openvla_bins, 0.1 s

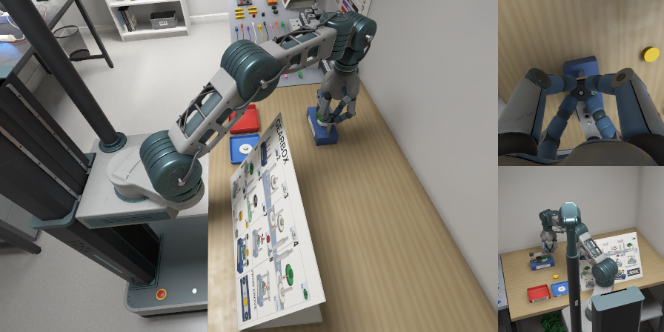R 262 -160 827, 5 60 80, -62 -61 50, 24, tips 0 -21 157, 21 0 157, 0 22 157, -21 0 157. Base. Camera 1553, -5 -60 -80

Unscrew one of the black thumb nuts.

128 128 128 126 103 95 14 128 128 128 128 128 128 128 128 128 128 128 128 128 128 128
